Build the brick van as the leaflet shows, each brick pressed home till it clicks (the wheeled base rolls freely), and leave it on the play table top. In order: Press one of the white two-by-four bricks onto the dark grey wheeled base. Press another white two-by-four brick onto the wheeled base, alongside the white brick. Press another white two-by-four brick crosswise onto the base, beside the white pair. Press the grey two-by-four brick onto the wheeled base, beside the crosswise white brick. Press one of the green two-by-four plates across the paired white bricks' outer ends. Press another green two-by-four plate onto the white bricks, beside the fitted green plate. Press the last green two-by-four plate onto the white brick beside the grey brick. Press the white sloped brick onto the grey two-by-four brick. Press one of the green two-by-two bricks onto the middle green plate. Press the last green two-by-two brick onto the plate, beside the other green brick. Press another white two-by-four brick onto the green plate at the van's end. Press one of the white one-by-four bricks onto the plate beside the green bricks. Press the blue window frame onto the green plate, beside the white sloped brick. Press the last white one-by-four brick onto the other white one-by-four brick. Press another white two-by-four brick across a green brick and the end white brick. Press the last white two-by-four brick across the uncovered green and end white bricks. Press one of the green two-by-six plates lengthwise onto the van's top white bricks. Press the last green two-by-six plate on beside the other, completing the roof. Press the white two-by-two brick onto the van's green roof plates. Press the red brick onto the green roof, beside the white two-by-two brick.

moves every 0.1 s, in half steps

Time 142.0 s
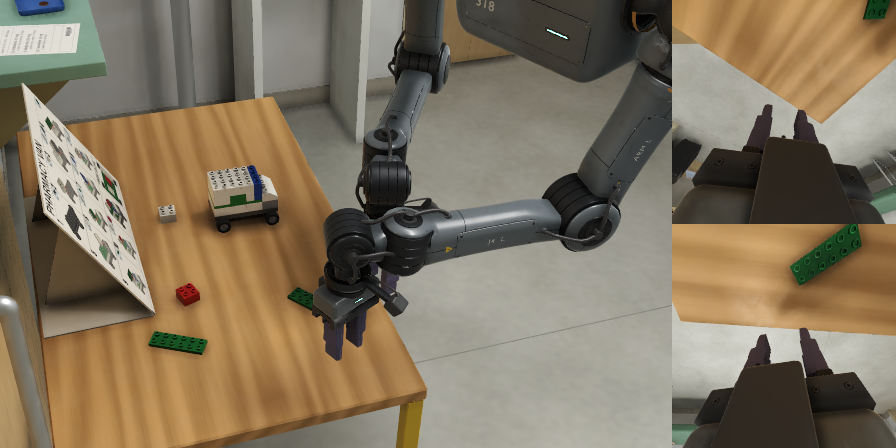C538 R529782561500600500445500584044e549721647 L513771510500600500573500568033e600719533

R398510474500580500540
R389510471500586500528
R387510470500588502500
R387512470500586502500
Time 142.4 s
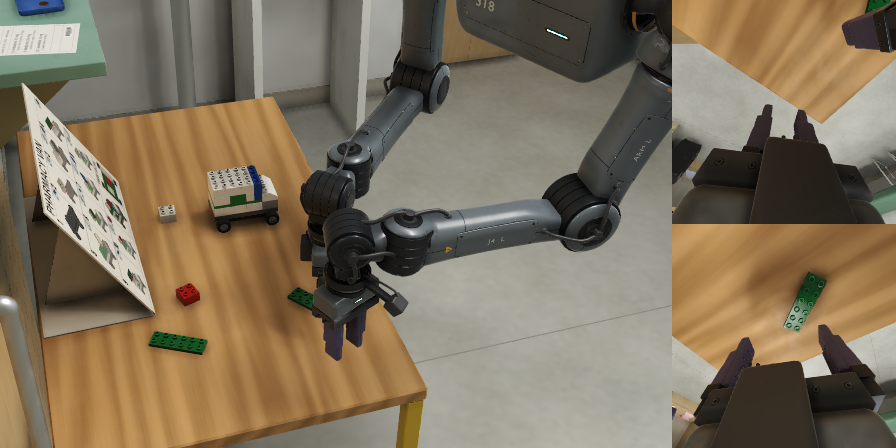C538 R506784555501600500504500600094e546723633 L513771510500600500573500568033e600719533

R387512470500586502500
R387512470500588502500
R387514470500586502500
R387512470498586502500
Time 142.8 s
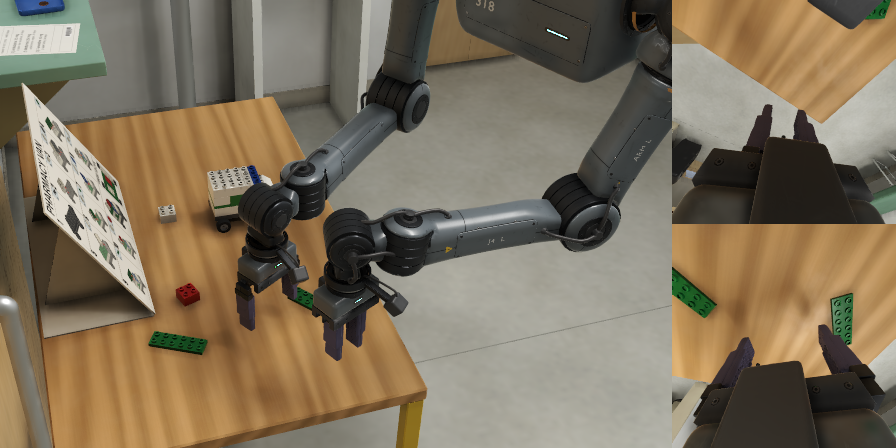C538 R478788548501600501572499570094e535723616 L512771510500600500573500568033e600719533

R387512470498586502500
R391512471500584502500
R396510474500580502500
R411508477500568502500e430452434
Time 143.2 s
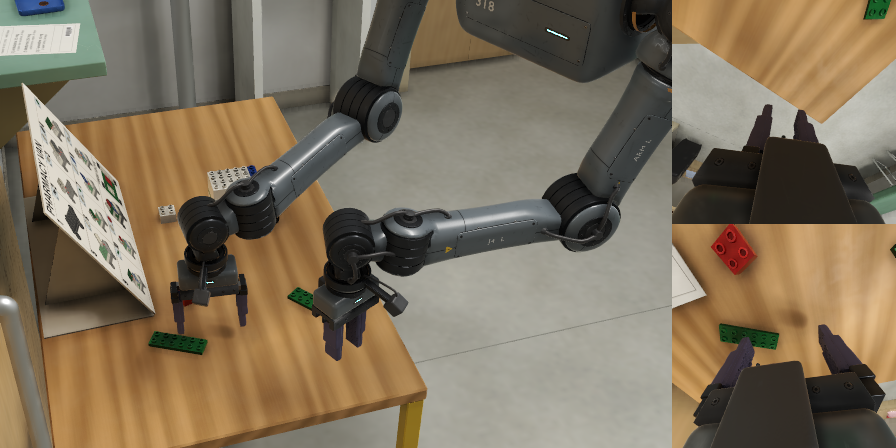C538 R454791541501600500599499512094e520715597 L512771510500600500573500568033e600719533

R430508481500552502500
R453508490500534502500
R472506494500520502500
R487504497500510500500
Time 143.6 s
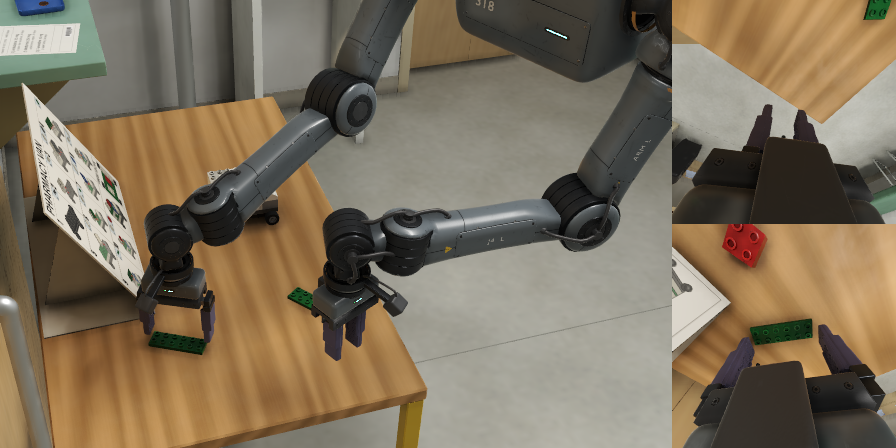C538 R443792538500600500598500483094e509706589 L512771510500600500573500568033e600718533

hold
hold
hold
hold
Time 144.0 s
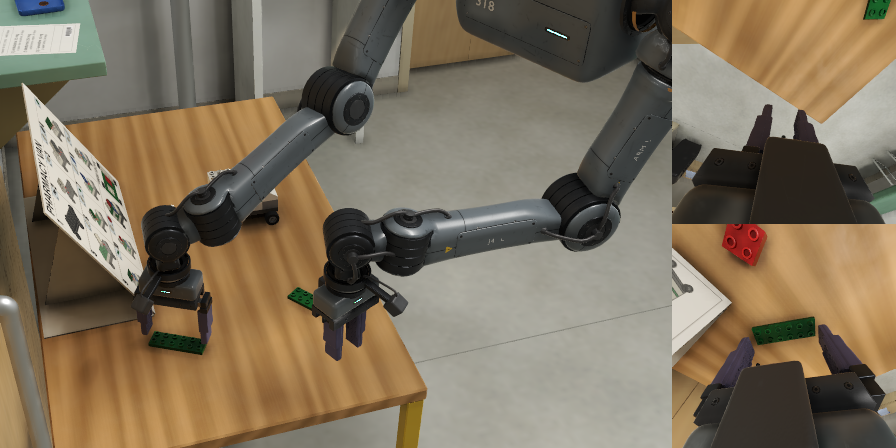C538 R442792538501600500598499481094e508705588 L512771510500600500573500568033e600718533

hold
hold
R500506500
R502514500
R502518500
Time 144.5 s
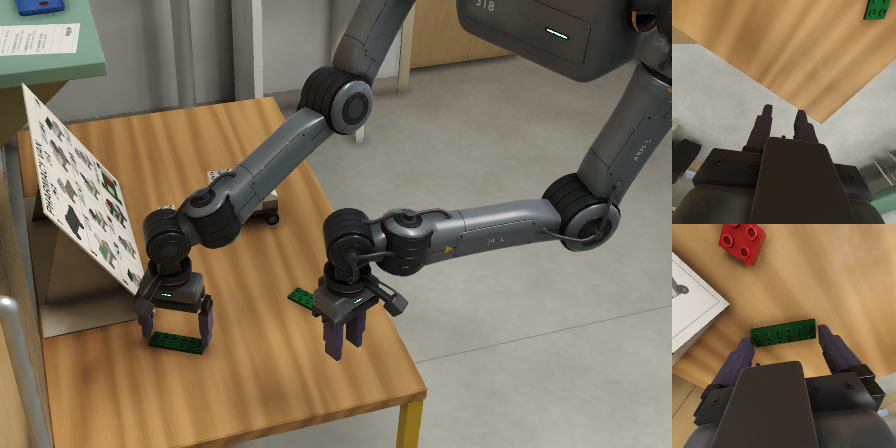C538 R443794538501600500598499481094e508705588 L512771510500600500573500568033e600718533

R500516500
R500512500
R498508500500500502482
hold
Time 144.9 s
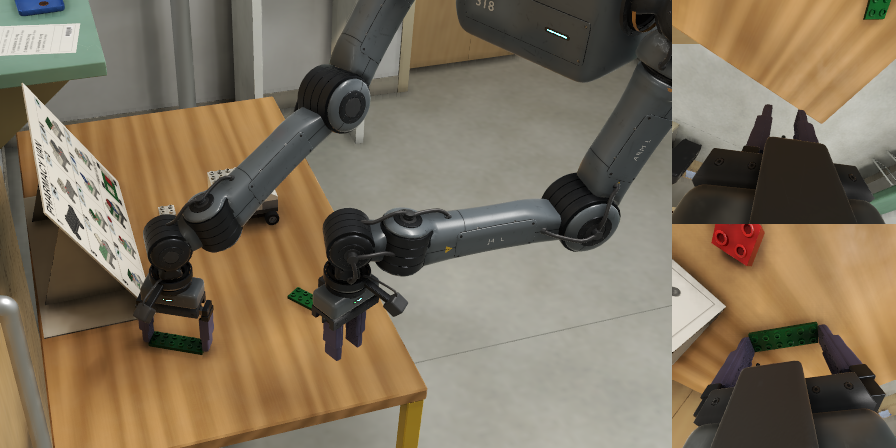C538 R443797538500600500598500481094e507704587 L512771510500600500573500568033e600718533

hold
hold
hold
hold
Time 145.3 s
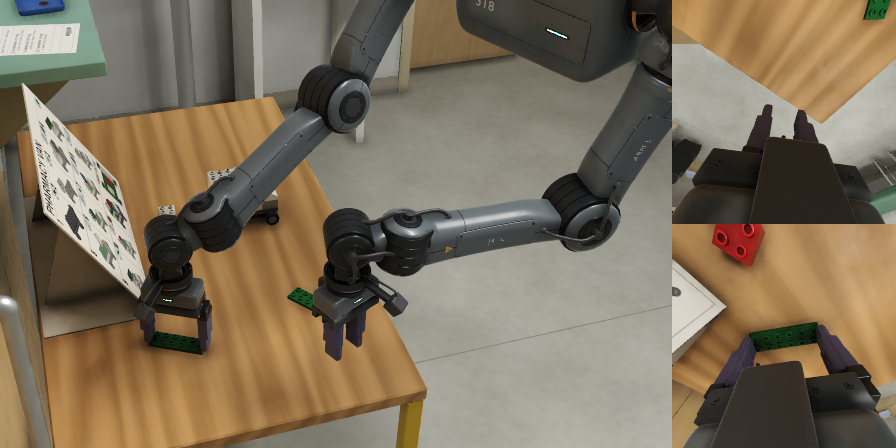C538 R443797538500600500598500481089e507704587 L512771510500600500573500568033e600718533

R500498502
R501486506
R503472516500498500500
R509464541500494500500
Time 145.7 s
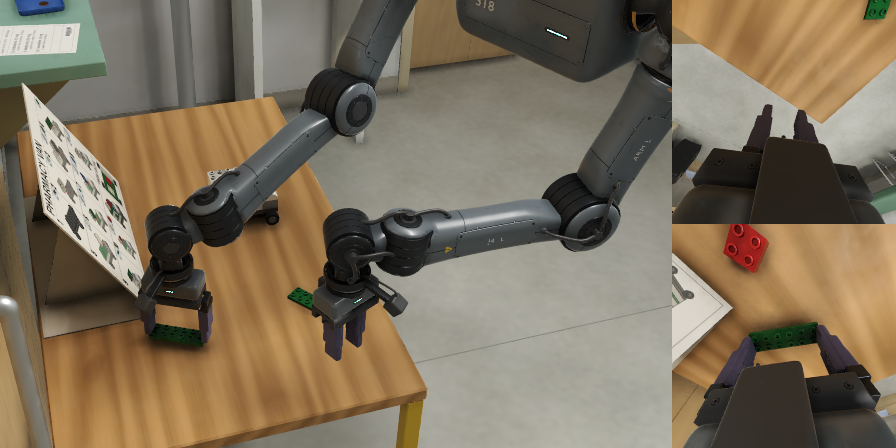C538 R443792541500600500598500483088e510707589 L512771510500600500573500568033e600718533

R516460570500490498500
R524460597500484498500
R526458615500482500500
R527458621502480500500
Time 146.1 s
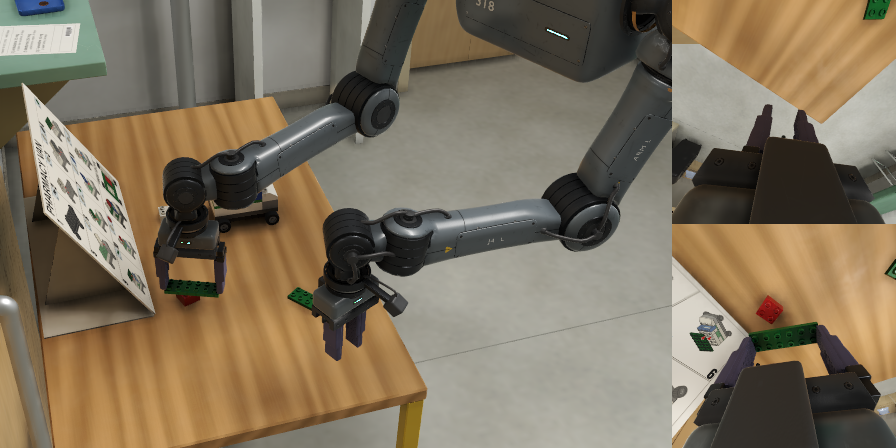C538 R448783563500600499600500494088e521718608 L512771510500600500573500568033e600718533

R525460623502480500500
R525462621500480498500
R525464623500480498500
R525466623502482500500
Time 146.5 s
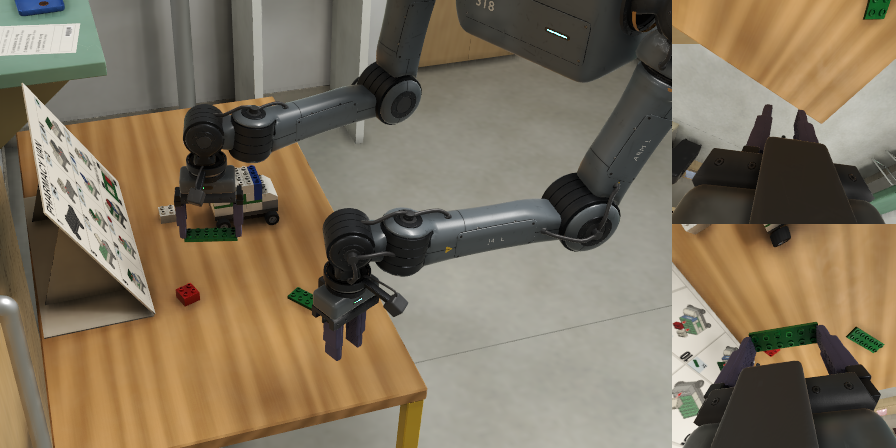C538 R454775589500600499600500510088e532723626 L512771510500600500573500568033e600718533

R525470621502482500500e558504549
R524476618502482500500e560502530
R525482611502482500500e551500519
R521490594502484500500e539498512
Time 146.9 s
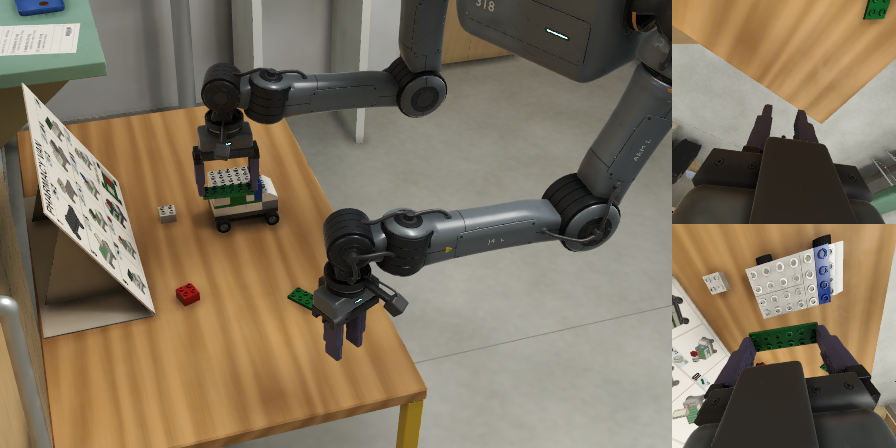C538 R459769615500600500597500524088e545723634 L513771510500600500573500568033e600719533

R515496575500488500500e530498504
R509500549500492500500e516498500
R506502527e508500500
R503502514502498500500
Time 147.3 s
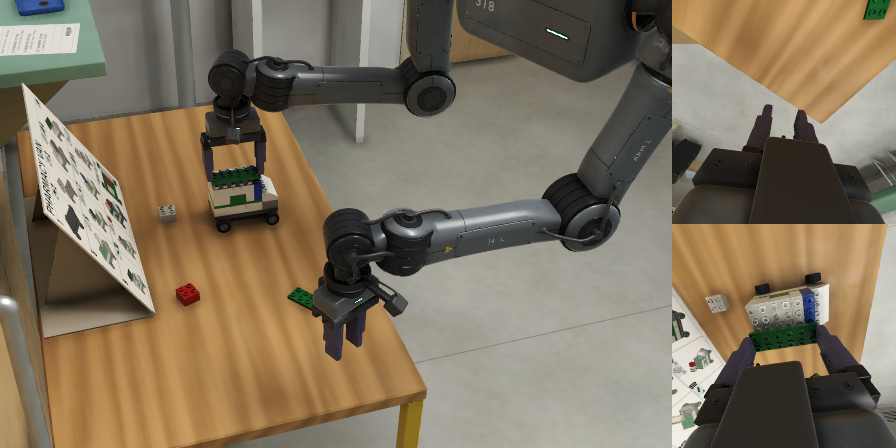C538 R461769624500600500596500529088e550723634 L512771510500600500573500568033e600719533

hold
hold
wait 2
R500502500
hold
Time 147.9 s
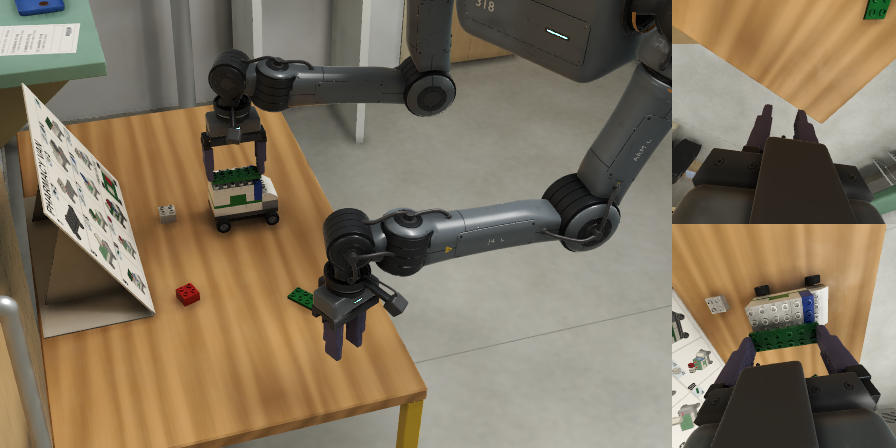C538 R461770625500600500596500529088e550723635 L512771510500600500573500568033e600719533

hold
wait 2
R500504500
R500508500
R502510500
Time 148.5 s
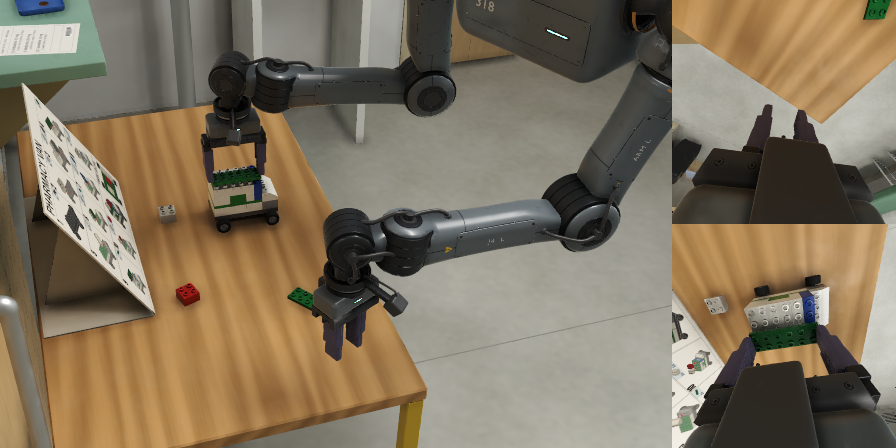C538 R461770625500600500596500529088e550723634 L512771510500600500573500568033e600719533

R502512500
R500512500
R504514499
R511524502
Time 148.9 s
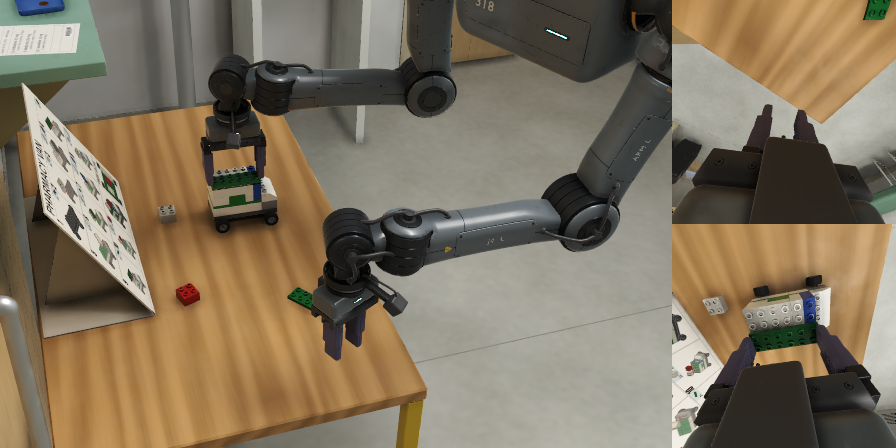C538 R461772624500600500596500529088e550723634 L512770510500600500573500568033e600719533

R519536502
R525548503500500498500
R523544501
hold
